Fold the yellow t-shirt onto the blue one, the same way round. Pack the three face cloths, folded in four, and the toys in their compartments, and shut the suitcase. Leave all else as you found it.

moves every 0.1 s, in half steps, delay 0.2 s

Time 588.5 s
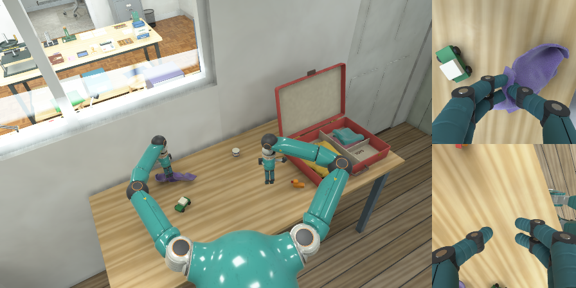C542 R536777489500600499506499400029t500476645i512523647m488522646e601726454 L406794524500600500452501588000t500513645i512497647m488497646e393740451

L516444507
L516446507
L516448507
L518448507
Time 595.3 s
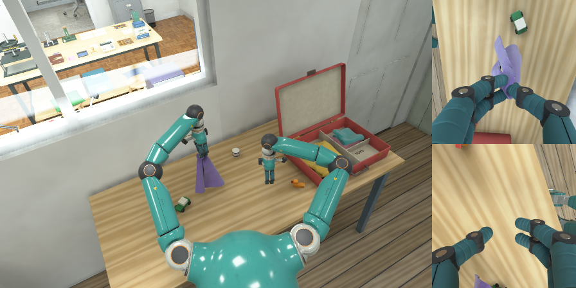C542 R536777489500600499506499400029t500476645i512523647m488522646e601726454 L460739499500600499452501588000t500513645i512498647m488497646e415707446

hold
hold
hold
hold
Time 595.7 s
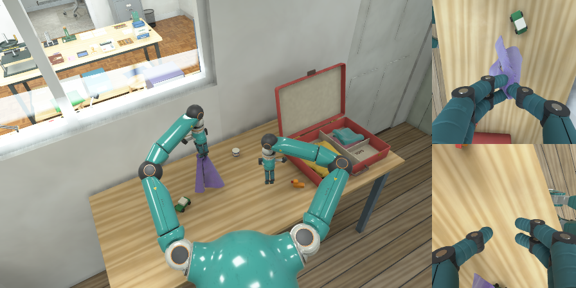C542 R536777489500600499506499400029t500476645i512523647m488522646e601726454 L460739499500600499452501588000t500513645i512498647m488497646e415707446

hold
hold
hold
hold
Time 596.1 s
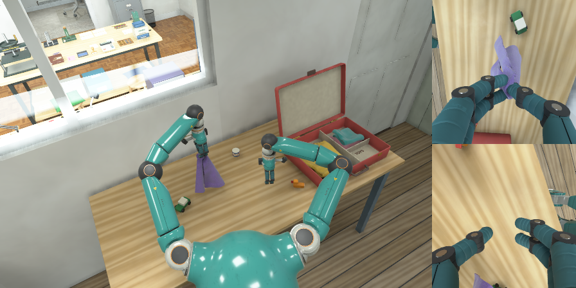C542 R536777489500600499506499400029t500476645i512523647m488522646e601726454 L460739499500600499452501588000t500513645i512498647m488497646e415707446

hold
hold
hold
hold
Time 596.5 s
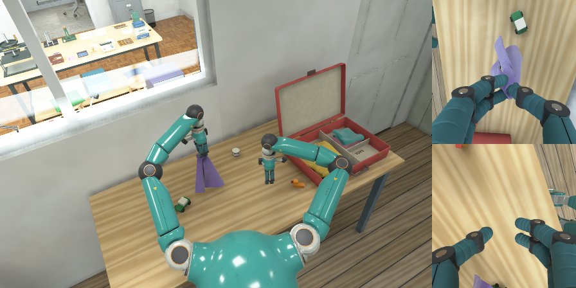C542 R536777489500600499506499400029t500476645i512523647m488522646e601726454 L460739499500600499452501588000t500513645i512498647m488497646e415707446

hold
hold
hold
hold
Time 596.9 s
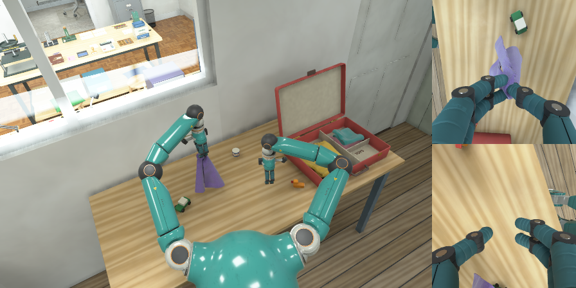C542 R536777489500600499506499400029t500476645i512523647m488522646e601726454 L460739499500600499452501588000t500513645i512498647m488497646e415707446

hold
hold
hold
R498502500500500504500t500497500i500503500m500503500 L502498498502514500500
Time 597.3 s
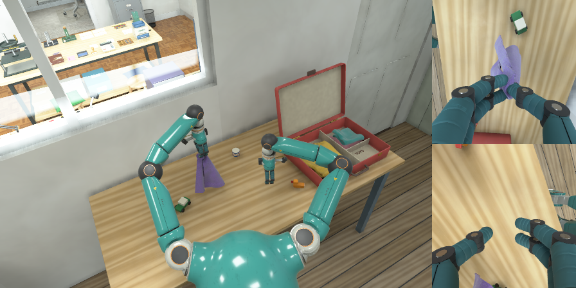C542 R536777489500600499506499400029t500476645i512523647m488522646e601726454 L460739499500600499452501588000t500513645i512498647m488497646e415707446

R498502500501500508500 L506498496502530500500
R498502500499500510500m500503500 L506500496500538500500
R498504500499500510500 L506500496498538500500
R498504502501500510500 L506500494500538500500
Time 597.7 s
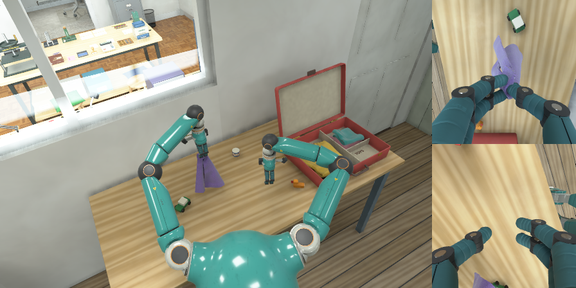C542 R535777489497600500506500400033t500474645i512524647m488524647e602726454 L460738499500600500462500593000t500513645i512498647m488497646e415708446

R498504500501500510500 L506500494500538500500
R496502500499500510500 L506500494500536500500
R496502500499500510500 L506500496500536500500
R498504500501500510500 L504500496500538500500
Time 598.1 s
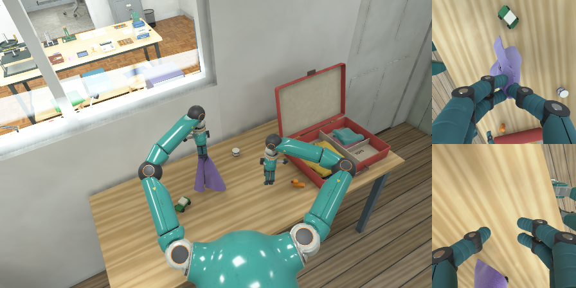C542 R534778489489599499506500400035t500473645i512525647m488526647e605728452 L461738498500600500491500600000t500513645i512498647m488497646e415709447

R498504500501500510500 L506500496500538500500
R498504502499500510500 L506500494500536500500
R498504502499500510500 L506500494500536502500
R496504500501500510500 L506500496500538502500e504494496
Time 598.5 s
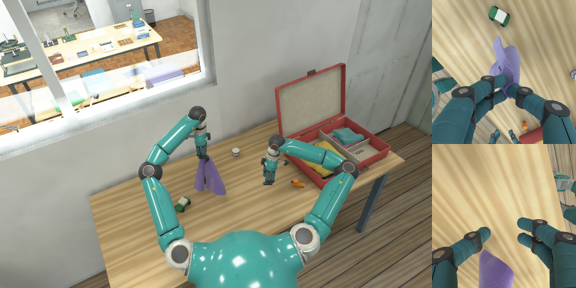C542 R533779489482598499506500400035t500473645i512525647m488526647e608730451 L462738497500600500519500598000t500512645i512498647m488498646e414710448

R496502500501500510500 L506500496500538500500e503486492
R498502500499500510500 L506498494500538500500
R498504500499500510500 L506498494500536500500
R496506500499500510500 L506502496498536500500
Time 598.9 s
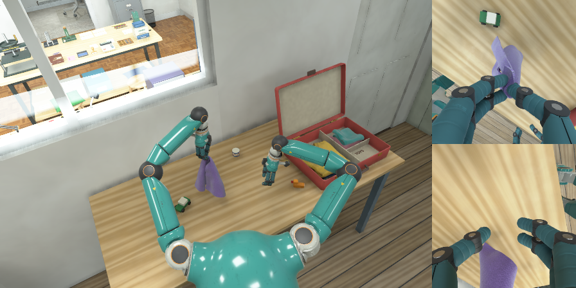C542 R533780489474597498506500400035t500473645i512525647m488526647e610731449 L464739495499600500546500589000t500512645i512498647m488498646e415709447

R496504500501500510500 L504500496500538500500
R498504500501500510500 L504500496500538500500t500471483
R498502500499500510500 L506500494500536500500
R496502502499500510500 L508500495500536500500e502494496
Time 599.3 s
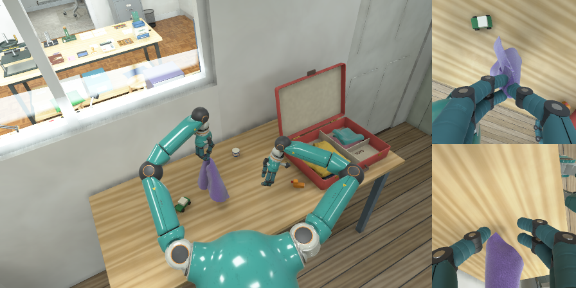C542 R532780490467594498506500400035t500473645i512525647m488526647e612733448 L465739494499600500569500572000t500512645i512498647m488498646e415709448

R496504502501500510500 L506500496500538500500e501484490
R498504500501500510500 L504500494500538500500
R498504500501500510500 L506500494500536500500
R498506500499500510500 L506500496500536500500
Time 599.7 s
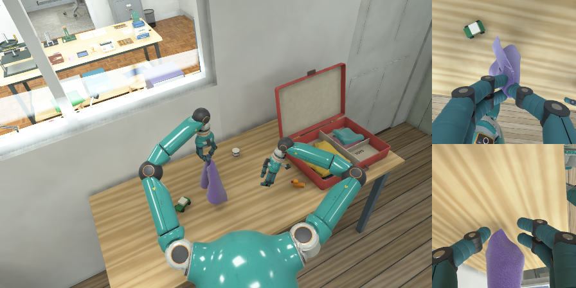C542 R531781490460591497506500400035t500473645i512525647m488526647e614735447 L466739493499600501587500549000t500512645i512498647m488498646e415708447

R496504500499500510500 L506500496500538500500
R496504500499500510500 L506500494498538500500
R498502500501500510500 L504500496498534500500
L502500498500520500500
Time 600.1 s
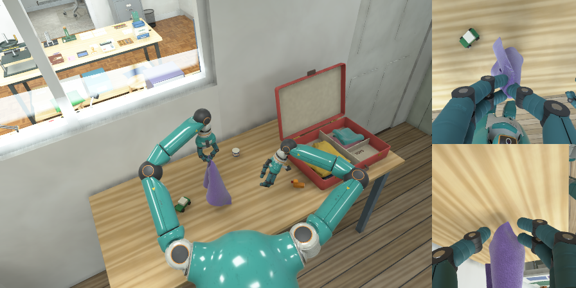C542 R530782490453588497506500400035t500473645i512525647m488526647e616736445 L467739492500600501597500523000t500512645i512498647m488498646e415709448

hold
R498502500 L500498500500502500500
hold
L502500500
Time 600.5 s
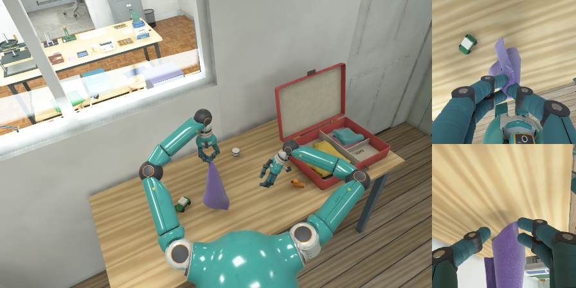C542 R530782490449586497506500400035t500473645i512525647m488526647e618737444 L468739491500600501600500507000t500512645i512498647m488498646e415710448

hold
hold
L500500498
hold
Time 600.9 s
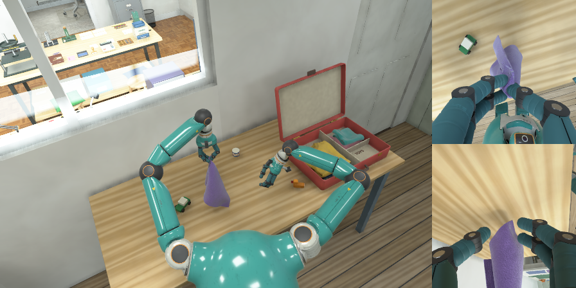C542 R530782490449586497506500400035t500473645i512525647m488526647e617737444 L468739491500600500600500506000t500512645i512498647m488498646e415710448

hold
hold
hold
R498500500498500504500 L502500498500516500500e499492492
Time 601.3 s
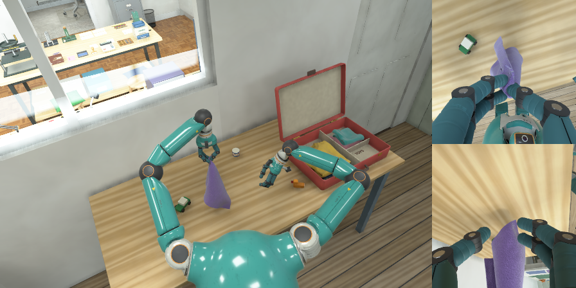C542 R530782490449586497506500400035t500473645i512525647m488526647e617737444 L468739491500600500600500506000t500512645i512498647m488498646e415710448

R498502500499500508500 L504500496500532500500e501484488
R498504500501500510500 L506500494500536500500
R496504500501500510500 L506498494500538500500
R498506500499500510500 L504502496500538500500
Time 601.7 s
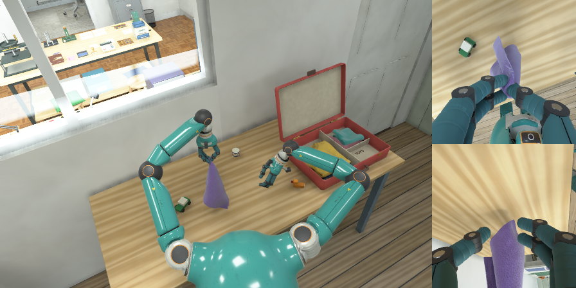C542 R529783490447584497506499400035t500473645i512525647m488526647e618738444 L468739491500600500600500495000t500512645i512498647m488498646e415708447

R498504502501500510500 L506500496500538500500
R498504500501500510500 L506500496500536500500
R496504500499500510500 L506500494500538500500
R496502500499500510500 L506500494500538500500e502496498
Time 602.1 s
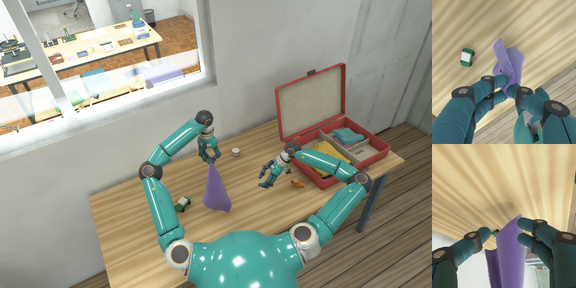C542 R528783490440580497505500400035t500473645i512525647m488526647e620739442 L470739489500600501594500466000t500512645i512498647m488498646e415709448

R496504502501500510500 L506500496500536502500e503486490
R498504500501500510500 L506500494498536500500
R498504500499500510500 L506498494498538500500
R496504500499500510500 L504500496500538500500
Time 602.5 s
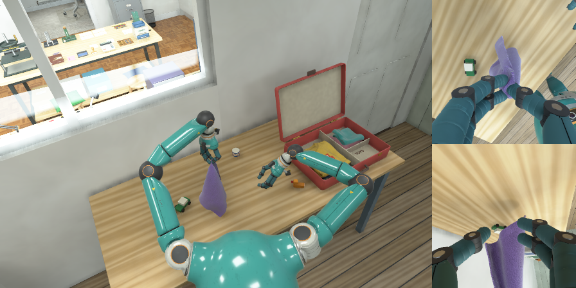C542 R527784490434575496506500400035t500473645i512525647m488526647e621741441 L471739488500600501581501441000t500512645i512498647m488498646e415708447

R496504502501500510500 L506500496500536500500e500500500
R498504500501500510500 L506500496500536500500
R498504500499500510500 L506500496500538500500
R496506500499500510500 L506502496500538500500e502494496
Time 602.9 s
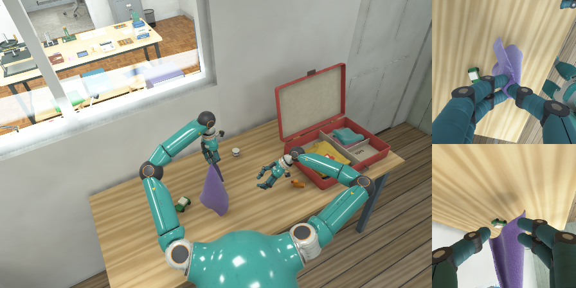C542 R526785490428569496505500400035t500473645i512525647m488526647e622743440 L472739487500600501558500419000t500512645i512498647m488498646e416709448

R496504500501500510500 L506500494500538500500
R496504498501500510500 L506498494500536500500e502496498
R496504500499500510500 L506500494500536500500
R496504502499500510500 L506500496500538500500
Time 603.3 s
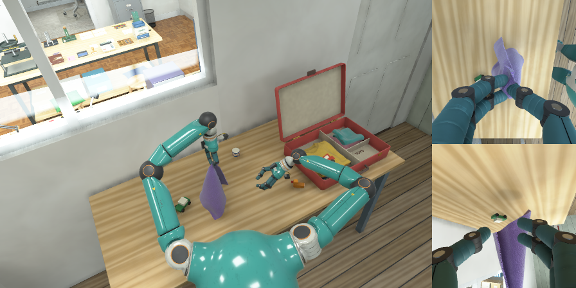C542 R526786490423563496505500400035t500473645i512525647m488526647e623745439 L473739486500600501532501405000t500512645i512498647m488498646e416708447

R498504502501500510500 L504500496498536500500
L502500498498520500500
L502500500500506500500
L500500500
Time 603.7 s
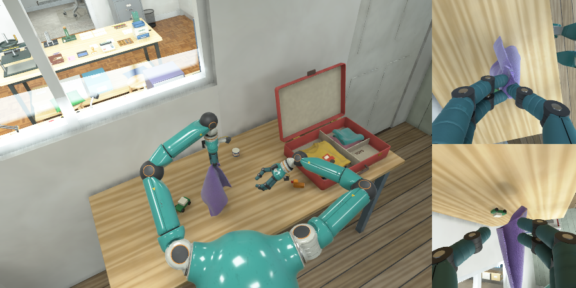C542 R525786490419558496505500400035t500473645i512525647m488526647e624747439 L474739485501600500508500400000t500512645i512498647m488498646e416709448

hold
hold
hold
hold
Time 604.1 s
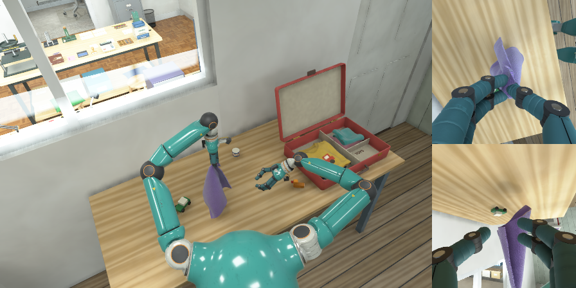C542 R525786490418557496505501400035t500473645i512525647m488526647e624747438 L475739485501600500506500400000t500512645i512498647m488498646e416709448

hold
hold
hold
hold
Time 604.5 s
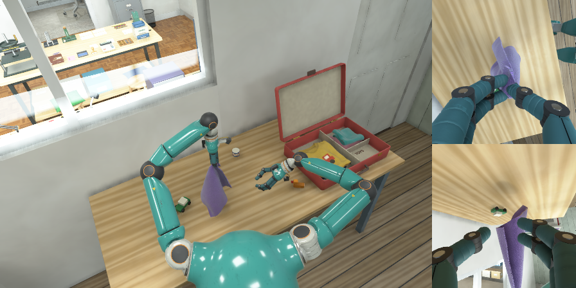C542 R525786490418557496505501400035t500473645i512525647m488526647e624747438 L474739485501600500506500400000t500512645i512498647m488498646e416709448

hold
hold
hold
hold
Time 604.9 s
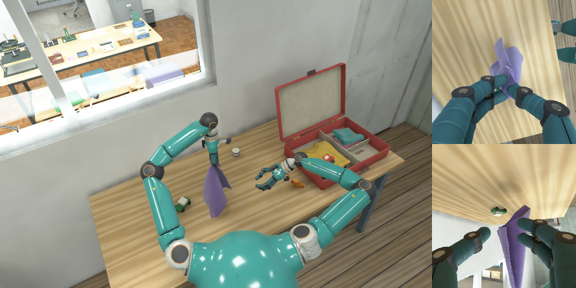C542 R525786490418557496505501400035t500473645i512525647m488526647e624747438 L474739485501600500506500400000t500512645i512498647m488498646e416709448

hold
hold
hold
hold
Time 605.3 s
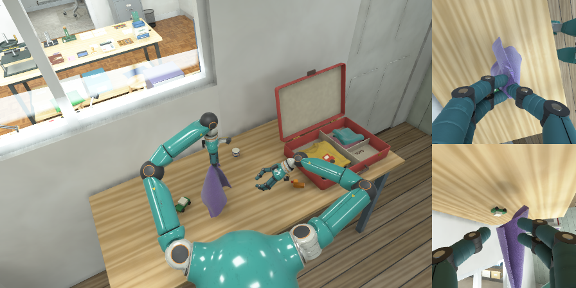C542 R525786490418557496505501400035t500473645i512525647m488526647e624747438 L474739485501600500506500400000t500512645i512498647m488498646e416709448

hold
hold
hold
hold
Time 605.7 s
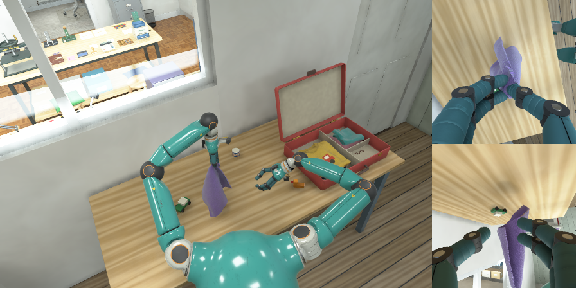C542 R525786490418557496505501400035t500473645i512525647m488526647e624747438 L474739485501600500506500400000t500512645i512498647m488498646e416709448

hold
hold
hold
hold
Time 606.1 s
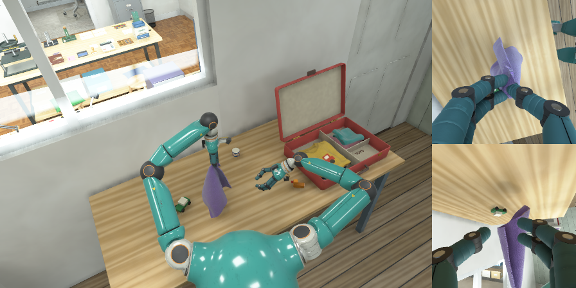C542 R525786490418557496505500400035t500473645i512525647m488526647e624747438 L474739485501600500506500400000t500512645i512498647m488498646e416709448

hold
hold
hold
hold
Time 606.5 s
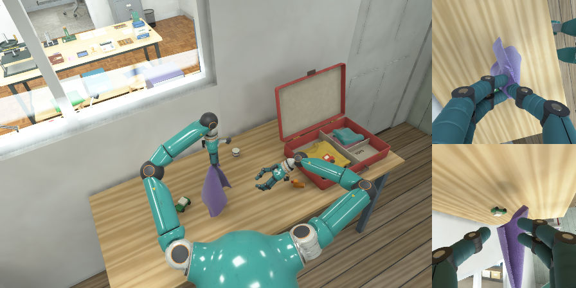C542 R525786490418557496505501400035t500473645i512525647m488526647e624747438 L474739485501600500506500400000t500512645i512498647m488498646e416709448

hold
hold
hold
R480496501
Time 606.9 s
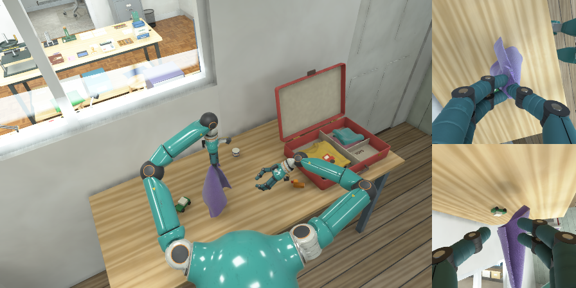C542 R525786490418557496505501400035t500473645i512525647m488526647e624747438 L474739485501600500506500400000t500512645i512498647m488498646e416709448

R460490505
R454490505
R456492507e478492529
R458494505
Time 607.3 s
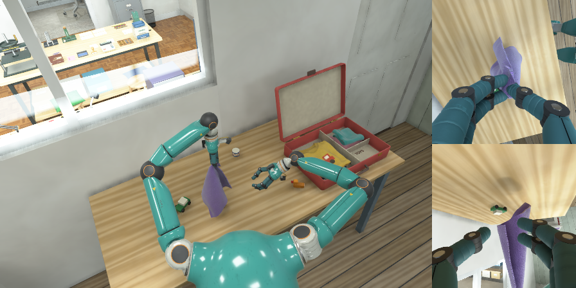C542 R519785491418558496505500400035t500473645i512525647m488526647e622747441 L474739485501600500506500400000t500512645i512498647m488498646e416709448

R458496505498500500500
R458498505
R458500503
R458500501
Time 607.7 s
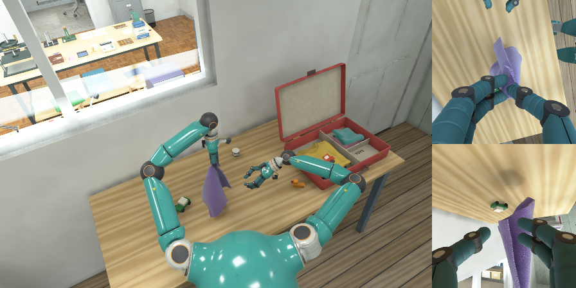C542 R510784492418558495505499400035t500473645i512525647m488526647e617746447 L474739485501600500506500400000t500512645i512498647m488498646e416710448

R460500501
R460504501
R460508501
R460512501
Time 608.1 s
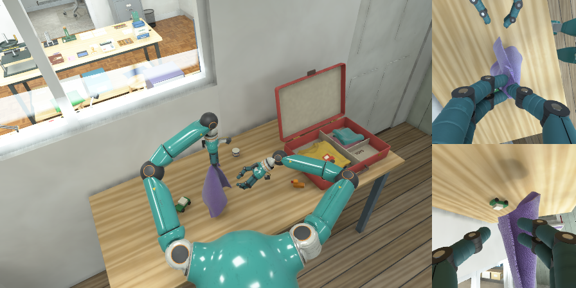C542 R501784492418558495505499400035t500473645i512525647m488526647e612747453 L474739485501600500506500400000t500512645i512498647m488498646e416710448

R462518500
R462522498
R464522496
R478514497
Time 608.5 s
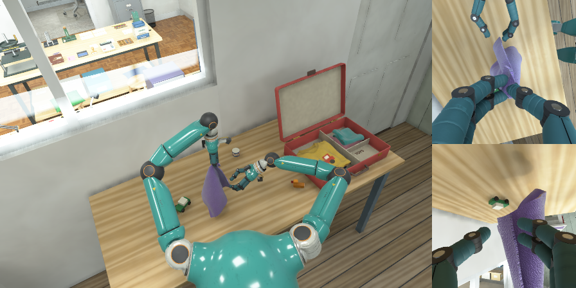C542 R492787492418558495505499400035t500473645i512525647m488526647e606748458 L474739485501600500506500400000t500512645i512498647m488498646e416710448

hold
hold
hold
hold
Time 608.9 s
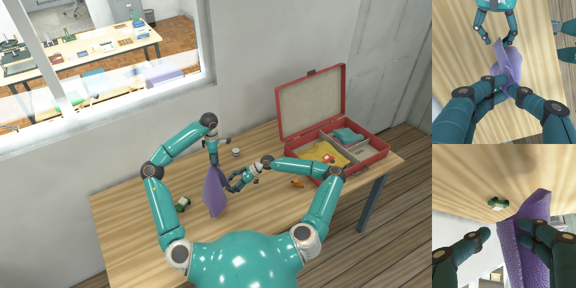C542 R488790492418558495505499400035t500473645i512525647m488526647e602749461 L474739485501600500506500400000t500512645i512498647m488498646e416710448

hold
hold
hold
hold
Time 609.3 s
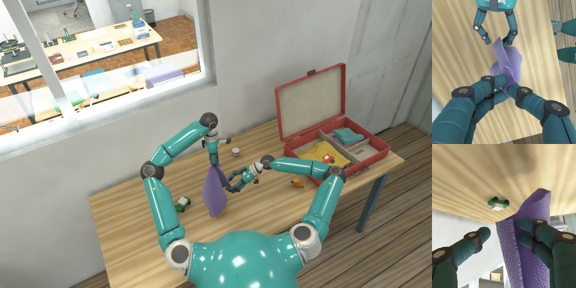C542 R488790492418558495505499400035t500473645i512525647m488526647e602749461 L474739485501600500506500400000t500512645i512498647m488498646e416710448

hold
hold
R496498500502498500500
R492496501
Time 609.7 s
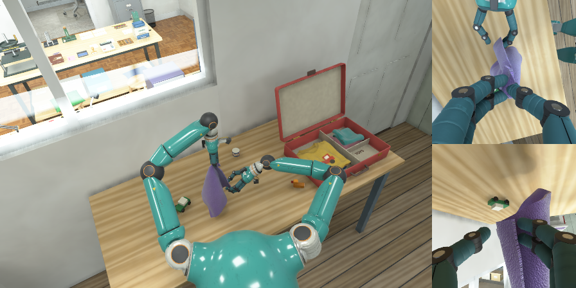C542 R488790492418558495505499400035t500473645i512525647m488526647e602749461 L474739485501600500506500400000t500512645i512498647m488498646e416710448

R492496501
hold
hold
R500500500500500502500
